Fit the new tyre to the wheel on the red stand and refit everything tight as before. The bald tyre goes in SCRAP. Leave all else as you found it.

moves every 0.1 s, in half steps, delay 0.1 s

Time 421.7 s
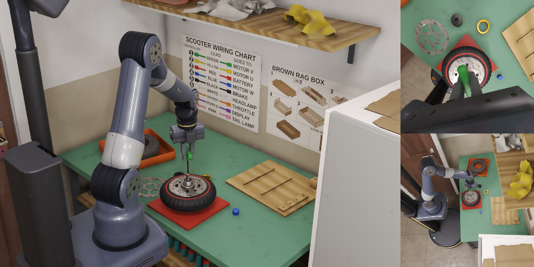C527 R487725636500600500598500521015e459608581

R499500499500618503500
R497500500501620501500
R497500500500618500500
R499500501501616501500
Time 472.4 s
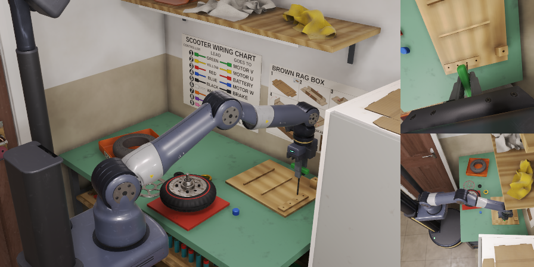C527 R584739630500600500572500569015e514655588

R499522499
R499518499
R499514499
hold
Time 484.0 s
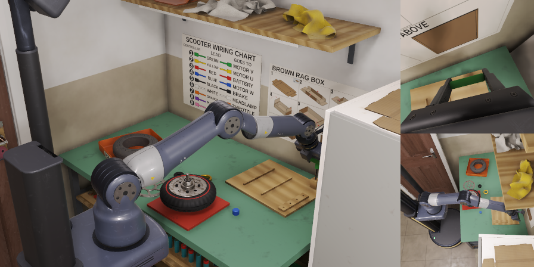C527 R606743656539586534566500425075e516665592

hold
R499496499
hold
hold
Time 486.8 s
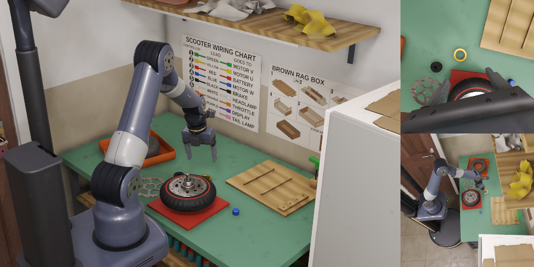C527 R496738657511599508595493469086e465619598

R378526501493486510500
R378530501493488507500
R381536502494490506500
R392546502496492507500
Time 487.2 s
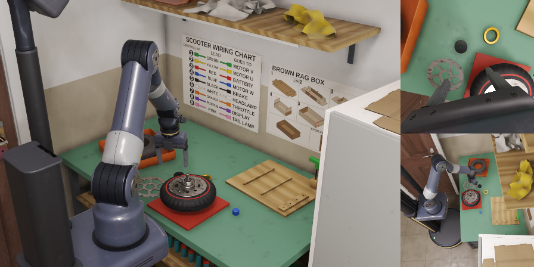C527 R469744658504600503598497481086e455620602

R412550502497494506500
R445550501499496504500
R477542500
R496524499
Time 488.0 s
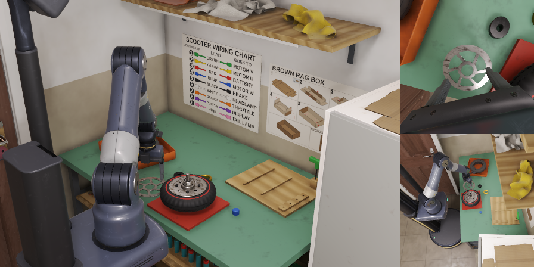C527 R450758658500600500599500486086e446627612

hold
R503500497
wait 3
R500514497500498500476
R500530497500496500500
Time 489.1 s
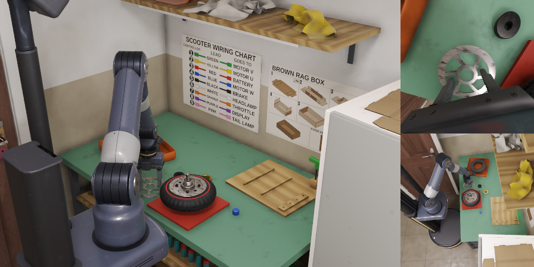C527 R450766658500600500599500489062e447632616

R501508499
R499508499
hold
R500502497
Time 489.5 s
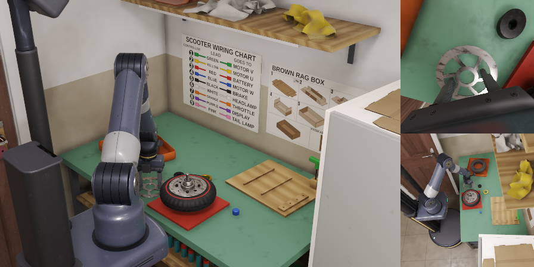C527 R450768658500600500599500489062e447634617

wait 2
R501502499500500500460
R501502499500500500460
R501502499500500500460
R500502497500500500460
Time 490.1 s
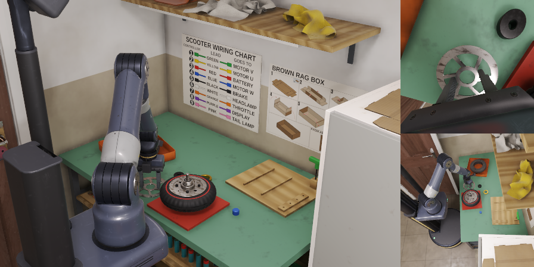C527 R450768658500600500599500489053e447634618

R500502497500500500490
R500502497500500500490
R500502497500500500490
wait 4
R500488497
R500470497
R501442496
R506420492
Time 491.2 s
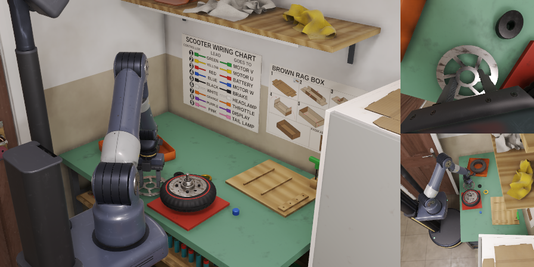C527 R450765658500600499599500489053e447632616

R517404483
R529398475500502500500
R544402462500504500500
R557416450500504500500
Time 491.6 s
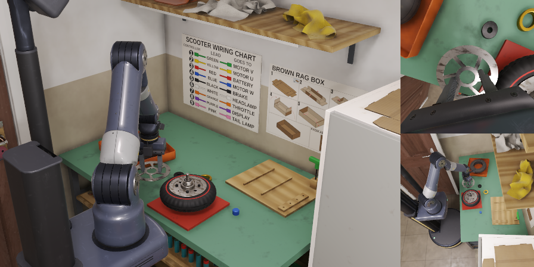C527 R454746655500600500599500489053e448619603

R570430440500504500500
R576444434500504500500
R584458429
R584472429499502499500
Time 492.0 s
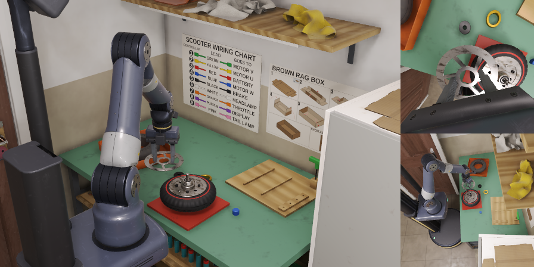C527 R468730644499600500599501486053e453609587

R577488433499502499500
R566506444499502499500
R544526462
R523540480
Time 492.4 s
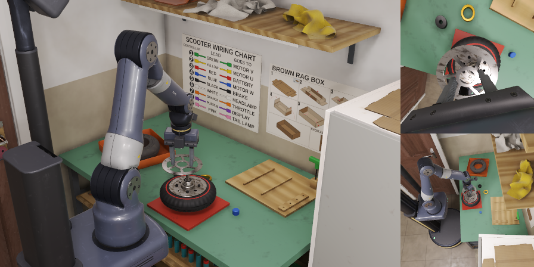C527 R484727630500600500599500484053e458606578

R510542493
R503538497
R501522499
R499506499
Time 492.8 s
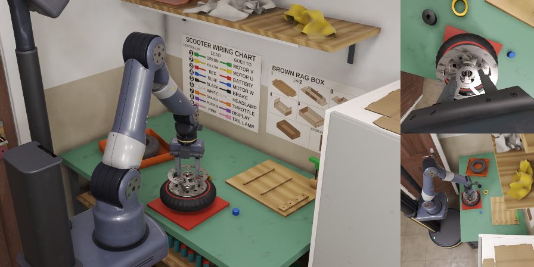C527 R487736627500600500599500484053e462609583

hold
hold
R501502499
R501508499
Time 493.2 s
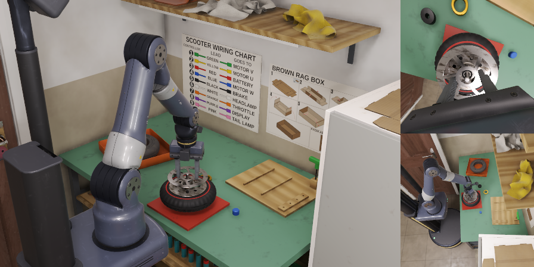C527 R487737627500600500599500484053e463609583

R500512500
R499512499
R499510499
R500508497
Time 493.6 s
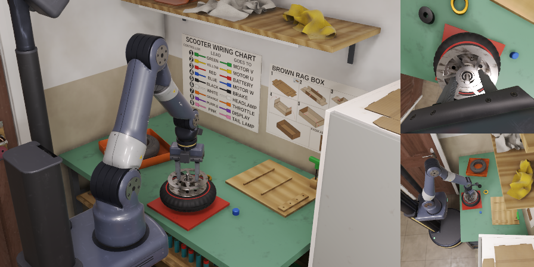C527 R487740627500600500599500484053e464611585

R500504497
hold
hold
R501506499
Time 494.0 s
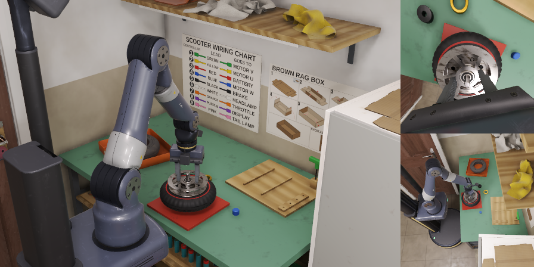C527 R487741627500600500599500484053e464611586

R501512499
R500512500
R499508499
R500504497
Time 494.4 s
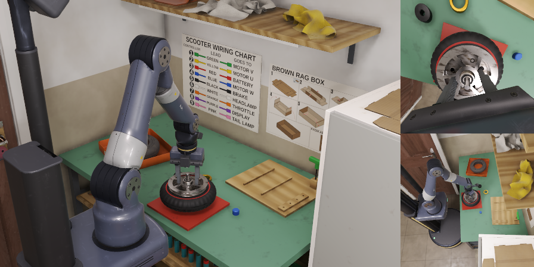C527 R487743627500600500599500484053e465612588

hold
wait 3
R500502500500500500510
R500500500
hold
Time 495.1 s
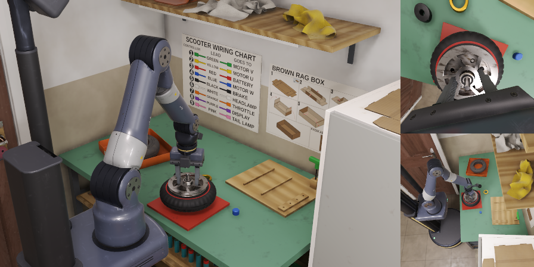C527 R487744627500600500599500484056e465613588

hold
hold
R501486499
R503474503
R507476518500502500500
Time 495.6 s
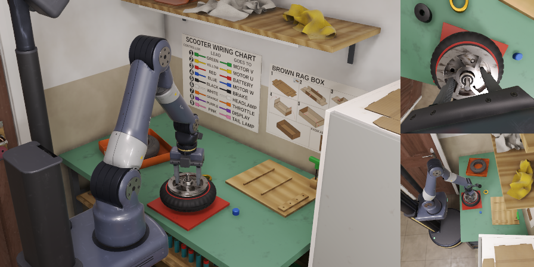C527 R487743628500600500599500484063e465612587

R514486537500506500500
R523500561500510500500
R529508581500512500500
R533516594501518501500
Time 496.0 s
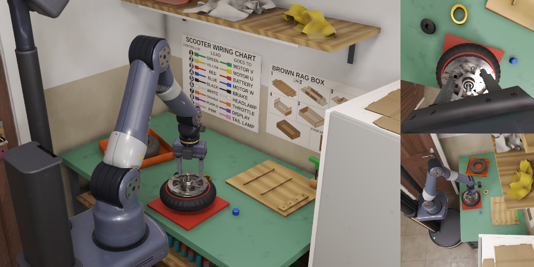C527 R490740636500600500598500480063e465614590

R536522597503524500500
R536528597501524499500
R533532591500522500500
R527542577500516500500
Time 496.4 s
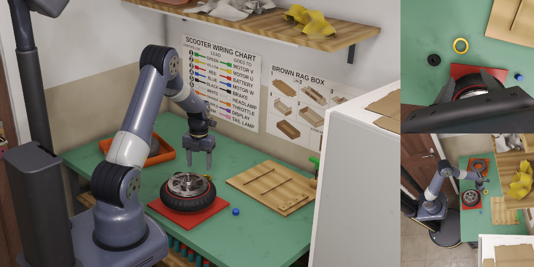C527 R498745657500600500594500465063e471625603

R521548555501510499500
R510544530503506500500
R504534510503504500500
R503518500
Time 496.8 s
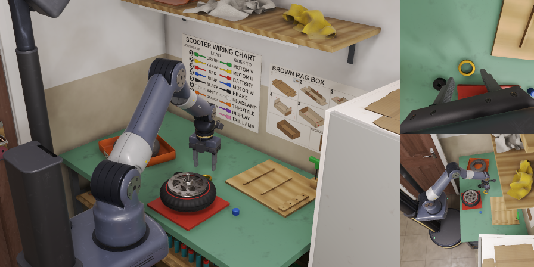C527 R502755670500600499590500457063e475638613

hold
hold
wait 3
R497496497
hold
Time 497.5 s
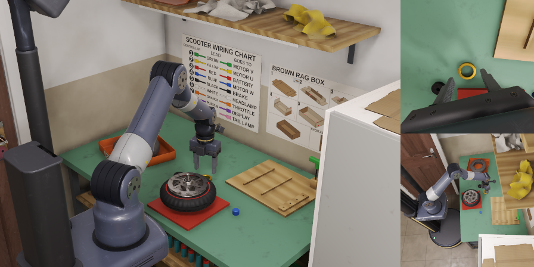C527 R502757670500600500590500456063e475640614

hold
hold
R500526497
R500548497
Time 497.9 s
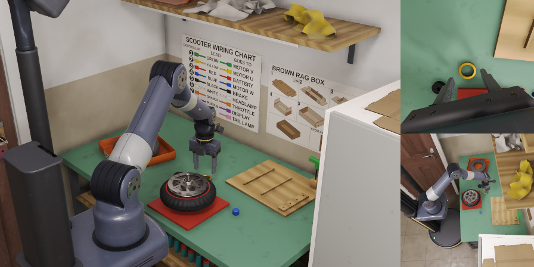C527 R502757670500600500590500456063e475639614

R500546497
R500530497
R500518497
R500510497
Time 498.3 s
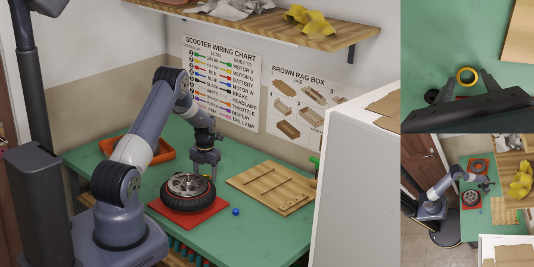C527 R502767670500600500590500456063e477645617

hold
hold
hold
R500498500500500500460
R500498500500500500460
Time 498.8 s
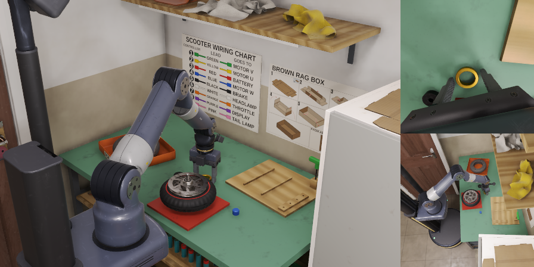C527 R502768670500600500590500456063e477646617

R500498497500500500460
R499498496500500500460
R500498497500500500490
R500498497500500500490
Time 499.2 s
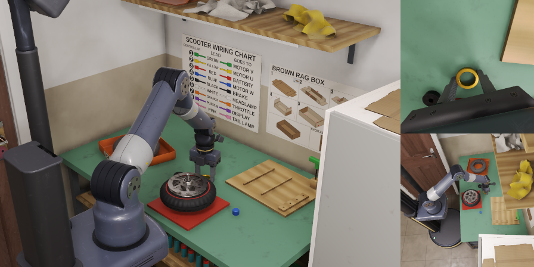C527 R502768670500600500590500456049e477646618

R500498497500500500490
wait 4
R500484497
R500468497500494500500
R499446493500462500500
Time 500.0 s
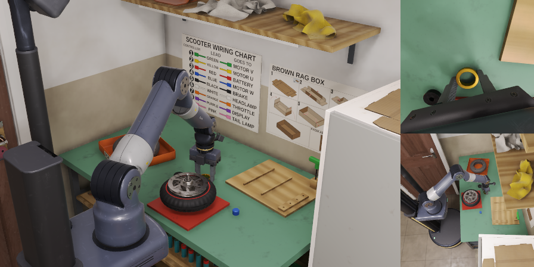C527 R502766670500600500590500456049e477645617

R495430486500426500500
R489428472500406500500
R485432459500398500500
R482440447500396500500
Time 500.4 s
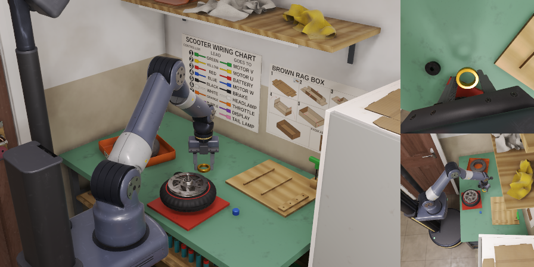C527 R500752666500600500599500511049e474635611

R481444440499394499500
R479448436499394499500
R478450435499394499500
R477454433499394501500
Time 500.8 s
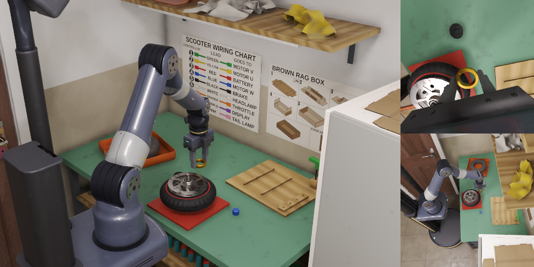C527 R496740653500600500561499579049e469622600

R477456433499394501500
R477460430500394500500
R475462429499396499500
R475472432499400499500
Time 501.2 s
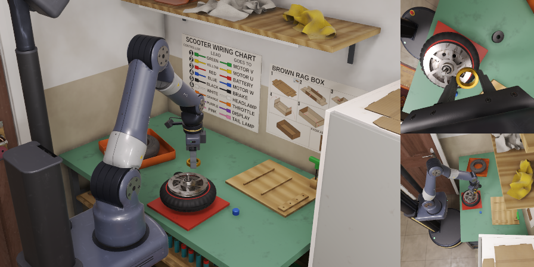C527 R491731639500600500487500599049e464612588

R478486438500408500500
R486510455499428501500
R493532476497450500500
R496542490500472500500
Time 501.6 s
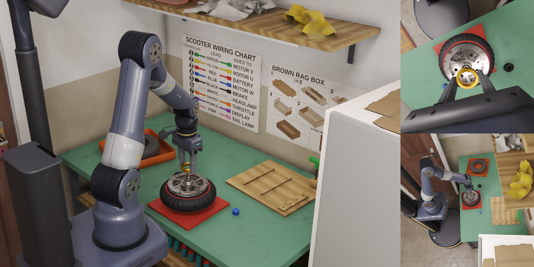C527 R487730628500600500432500574049e460607578

R499538496
R501520499
hold
hold
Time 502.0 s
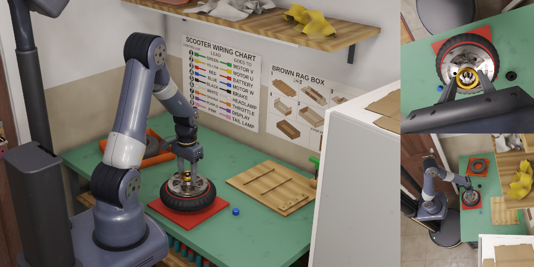C527 R487737627500600500427500568049e462609583

hold
hold
hold
R500500500
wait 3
R500504497
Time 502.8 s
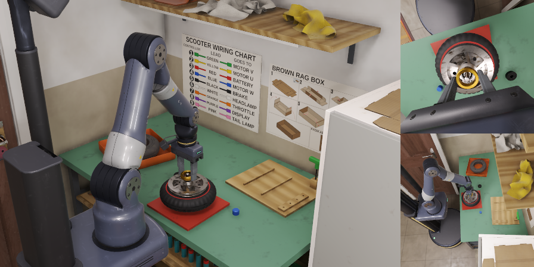C527 R487737627500600500427500568049e462609583

R500510497
R500512497
R501512499
R500512500
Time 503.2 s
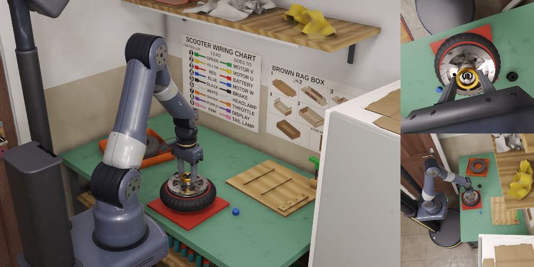C527 R487739627500600500427500568049e463610584

R500510500
hold
R500502497
hold
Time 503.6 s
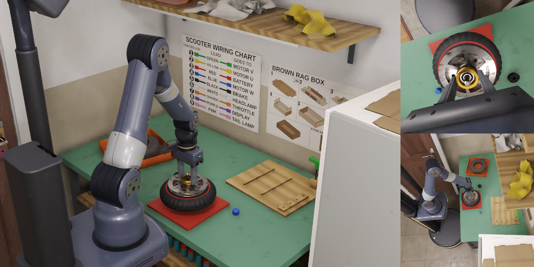C527 R487741627500600500427500568049e464611586

hold
R501504499
R501510499
hold
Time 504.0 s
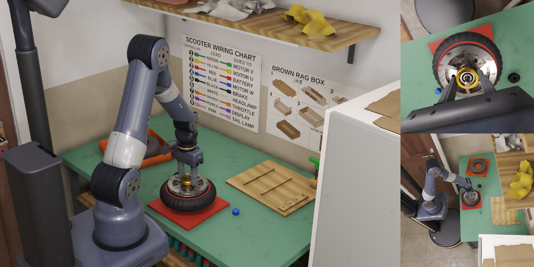C527 R487742627500600500427500568049e464611586

hold
R501502499500548500500
R501502499500598500500
R501504499500616500500
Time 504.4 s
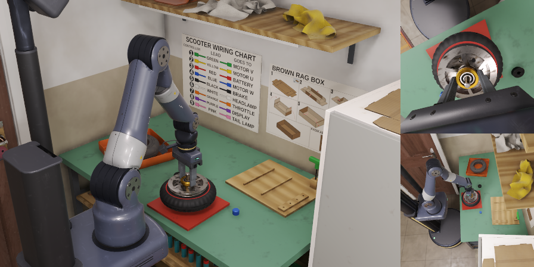C527 R487742627500600500446500584049e465612587

R501504499500620500500
R501502499500620500500
R500502497500620500500
R500502497500620500500
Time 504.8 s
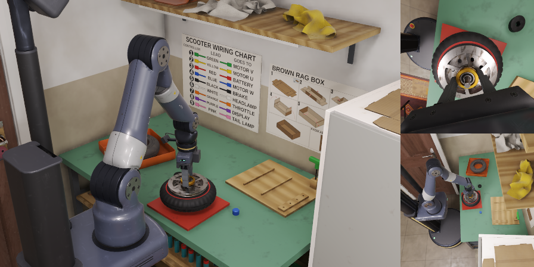C527 R487742627500600500530500596049e465612587

R500502497500620500500
R501502496500620500500
R501502496501620499500
R501502496501622499500
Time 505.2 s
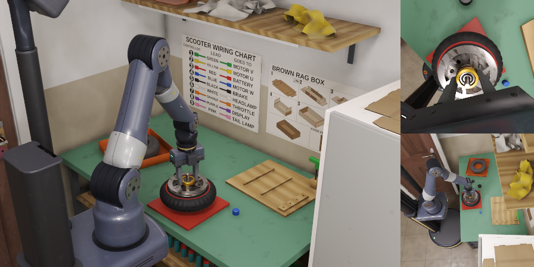C527 R487742627500600500593500537049e465612587

R500502497500618500500
R500502497500620500500
R500502497501620499500
R499502496501618499500
